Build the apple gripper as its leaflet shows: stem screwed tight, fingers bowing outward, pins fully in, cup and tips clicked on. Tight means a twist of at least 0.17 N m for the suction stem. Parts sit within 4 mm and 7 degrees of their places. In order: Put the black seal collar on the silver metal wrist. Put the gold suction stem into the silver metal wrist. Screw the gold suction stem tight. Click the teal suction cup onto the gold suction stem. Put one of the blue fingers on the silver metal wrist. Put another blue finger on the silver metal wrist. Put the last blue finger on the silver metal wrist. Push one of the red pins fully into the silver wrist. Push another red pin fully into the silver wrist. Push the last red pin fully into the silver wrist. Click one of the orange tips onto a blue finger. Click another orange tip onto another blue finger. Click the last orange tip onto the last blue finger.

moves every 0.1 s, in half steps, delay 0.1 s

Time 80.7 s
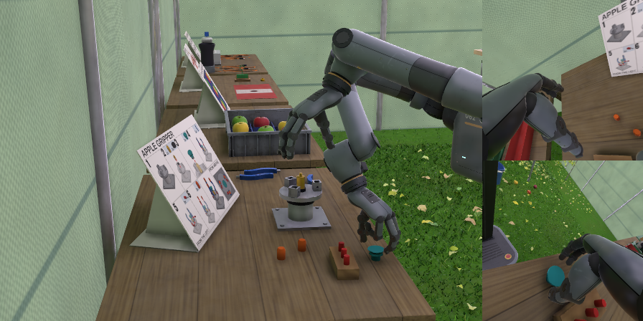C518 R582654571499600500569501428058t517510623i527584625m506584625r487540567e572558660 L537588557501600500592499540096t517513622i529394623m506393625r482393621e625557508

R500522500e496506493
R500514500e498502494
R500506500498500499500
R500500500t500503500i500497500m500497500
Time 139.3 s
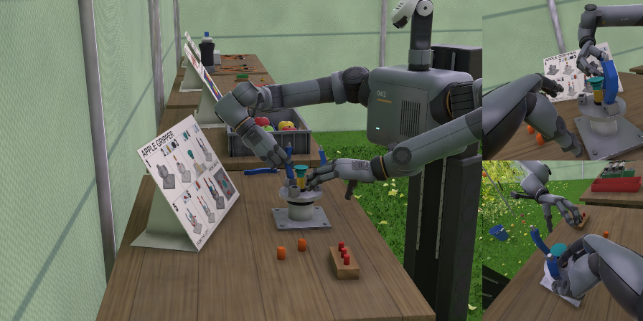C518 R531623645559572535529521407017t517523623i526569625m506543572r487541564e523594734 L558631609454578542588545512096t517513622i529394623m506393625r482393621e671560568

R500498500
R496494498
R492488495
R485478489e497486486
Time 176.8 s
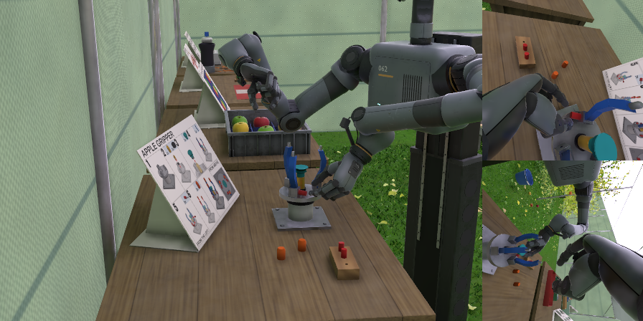C518 R516582651493568427595482474016t516524623i526569625m506544575r487540566e540610738 L550635619428555542511450586011t517473623i525434625m506456575r487459566e644564563

R500508498500502500500 L512496497498496498500t500504500i500496500
R497522492500506500500 L526492496498490494500t500506500i500494500
R495542484500520500500 L548488494495478488500e498484500
R492558479500534500500 L568484491495466482500
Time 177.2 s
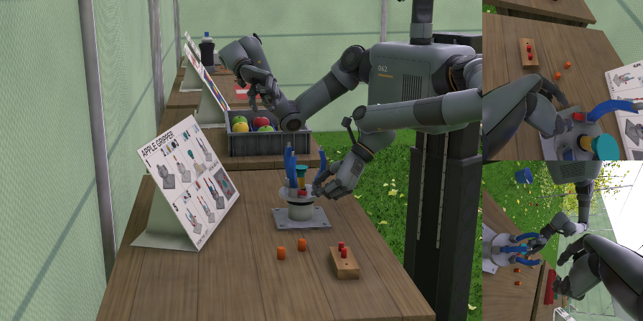C518 R515585650490567427594482471016t516524623i526569625m506544575r487540566e542613739 L553634618427558537505451587017t517477623i526430625m506456575r487459566e645562563

R492568477500540500500 L583478486494456476500
R492566477500538500500 L591476481496446470500
R495550480500528500500 L587478478497442466500
R495532488500516502500 L576482474501440464500
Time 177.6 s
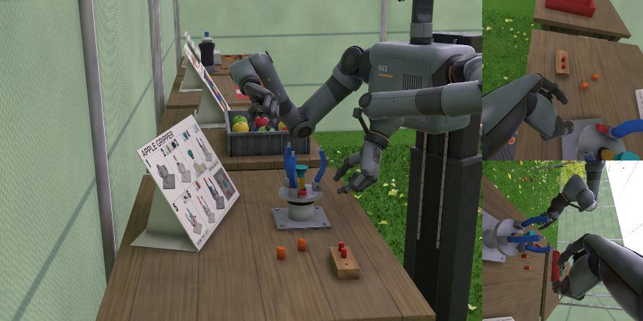C518 R513598645472567432583481447016t516524623i526569625m506544575r487540566e551620743 L571629614431572511467457584020t517479623i526429625m506456575r487459566e643560564

R496516494 L562484471505440464500
Re502500500 L552486468507440465500e490488503
L542488465512440467500e496480502
R502500500 L533490459516438469500e508474499
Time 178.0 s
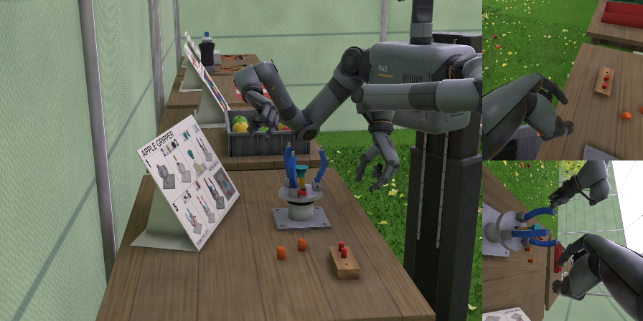C518 R512601644468567433581482444016t516524623i526569625m506544575r487540566e553621744 L585626606452587489426467559020t517479623i526429625m506456575r487459566e641558564

L523492458520440470500e514480499
L513494455522440474500e520490497
L504498452526440478500e524502496
L498498448529440480500
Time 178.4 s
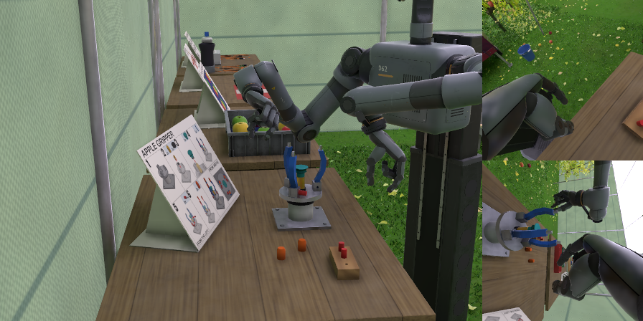C518 R513601644468567433581482444016t516524623i526569625m506544575r487540566e553621744 L590625597478597487403480515020t517479623i526429625m506456575r487459566e645556563

L488500447529442484500
L480504445531442488500
L474506444531442492500
L465508440532442496500
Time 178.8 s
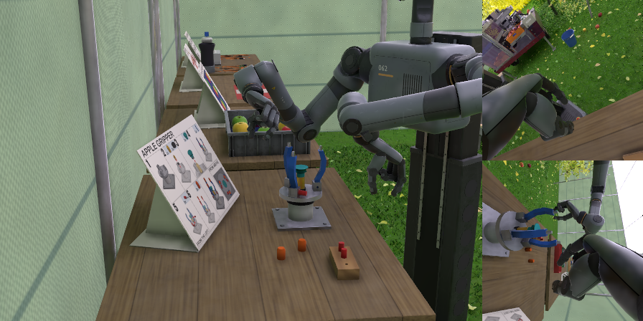C518 R513601644468567433581482444016t516524623i526569625m506544575r487540566e553621744 L587625586492600503405493469020t517479623i526429625m506456575r487459566e648559563

L457512439532442500500
L451516439532442504500
L443520440533442508500
L437526438531440512500
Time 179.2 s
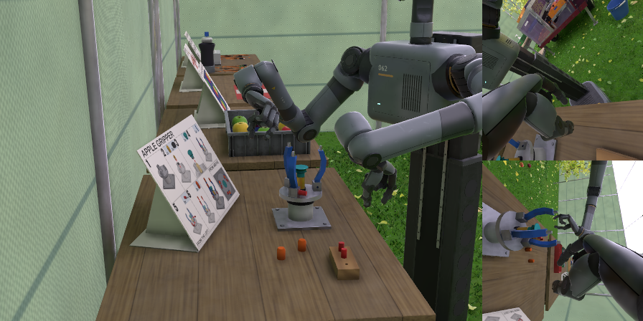C518 R513601644468567433581482444016t516524623i526569625m506544575r487540566e553621744 L578628574487597523427506431020t517479623i526429625m506456575r487459566e645567564

L433534441529442514500
L434544447525444516500
L447556464519454517500
L466560478513466515500
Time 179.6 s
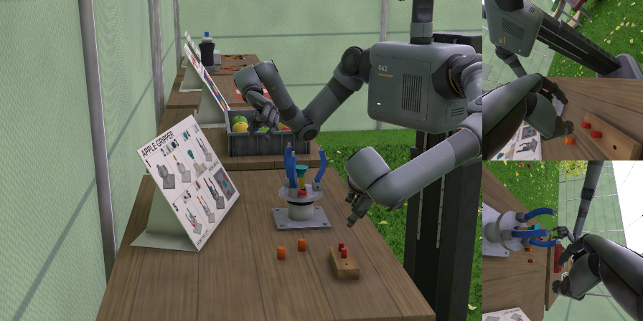C518 R513601644468567433581482444016t516524623i526569625m506544575r487540566e553621744 L563636562466588533461518410020t517479623i526429625m506456575r487459566e638579567

L483550491507480510500
L494534498t500498500i500502500
L498518502t501497500
L500506502t501491499i500508499m500500498r500500498
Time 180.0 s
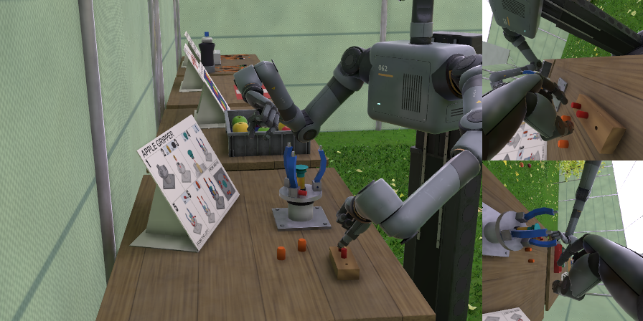C518 R513601644468567433581482444016t516524623i526569625m506544575r487540566e553621744 L560645560458585532471521407019t517478623i526429625m506456575r487459566e637584568

Lt500499500i500501500m500499500r500501500
Lt500494499i499506499m500500499r500500499
Lt499504501i500497501m500500501r500500501
Lr500500501
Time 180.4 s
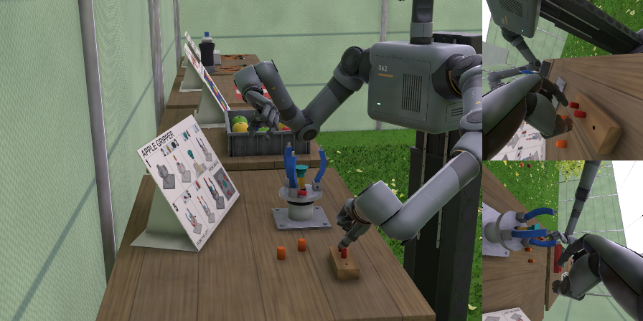C518 R513601644468567433581482444016t516524623i526569625m506544575r487540566e553621744 L560645560458585532471521407011t517472623i525435624m506456574r487460566e638584568

hold
hold
L500506500
L500512500
L500524502
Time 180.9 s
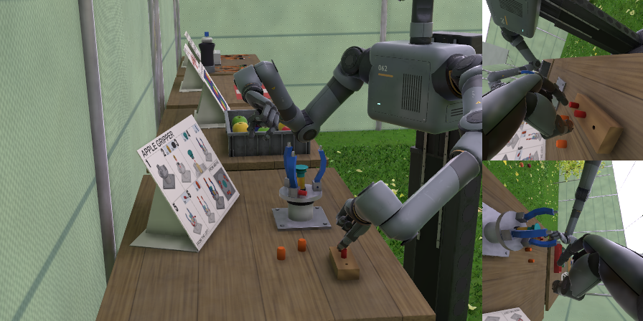C518 R513601644468567433581482444016t516524623i526569625m506544575r487540566e553621744 L560646560458585532471520407017t516477624i526431625m506456575r487460567e637585569

L500530500
L500526500
L500516500
L500508502
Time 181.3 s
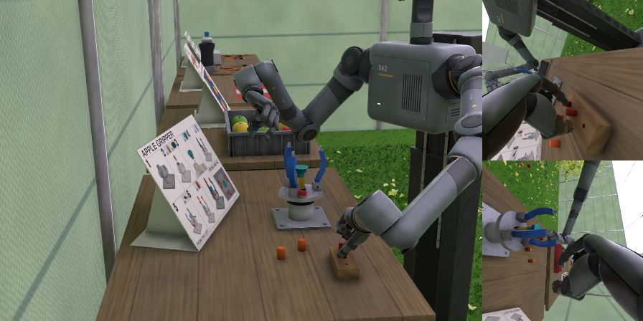C518 R513601644468567433581482444016t516524623i526569625m506544575r487540566e553621744 L560651561458585532470521407017t516477624i526431625m506456575r487460567e635587570

L502504500t501496500i500504500
Lt500494500i499506500
Lt500494500i499506500
Lt500495500i499506500
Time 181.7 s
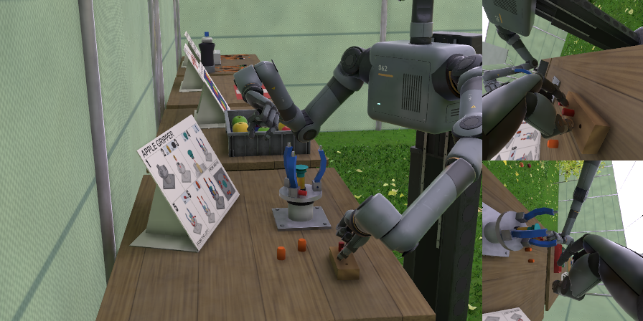C518 R513601644468567433581482444016t516524623i526569625m506544575r487540566e553621744 L560652561458585532471520407010t517473624i525435625m506456575r487460567e635588570

L500498500t500495500i499506500
Lt500495500i499506500
Lt500495500i499507500
Lt501497499i500505498
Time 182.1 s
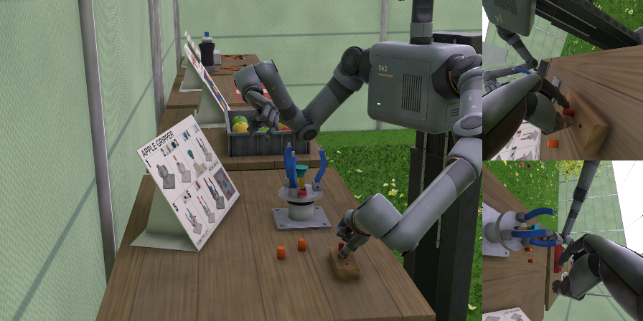C518 R513601644468567433581482444016t516524623i526569625m506544575r487540566e553621744 L560652561458585532471520407003t517468624i525441626m506456575r487460567e635588570

Lt501491497i499511495m500500498r500500498
Lt502484494i499517492m500500497r500500497
Lt503481493i499517492
L500494500i499517493m500500497r500500497
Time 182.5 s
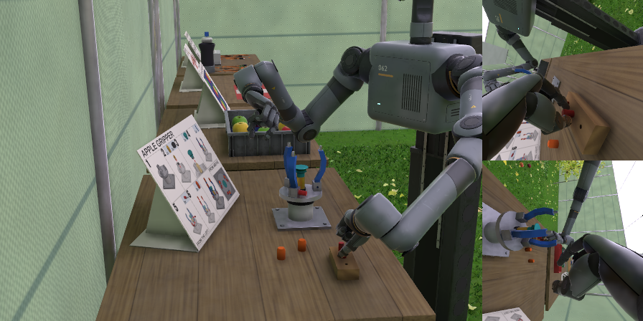C518 R513601644468567433581482444016t516524623i526569625m506544575r487540566e553621744 L560652561458585532471520407000t515467623i524444625m506456572r487460564e635588570

L500488500m500500497r500500497
L500480500m500500497
L500474500i499518492m500500497r500500497
L500470500
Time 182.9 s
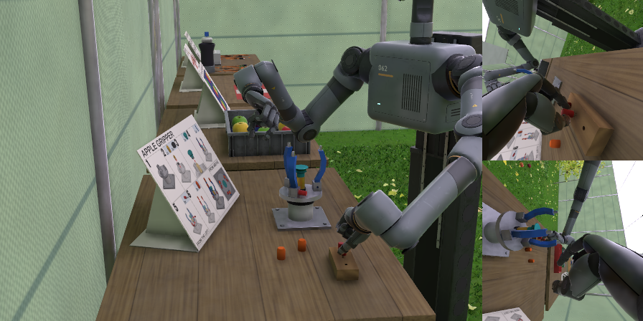C518 R513601644468567433581482444016t516524623i526569625m506544575r487540566e553621744 L560649561458585532471520407000t515465623i524443625m506456569r487460561e637586569

L500472500m500500497r500499497
L500478500
L500484500t506483494m500500497r500499498
L500490500
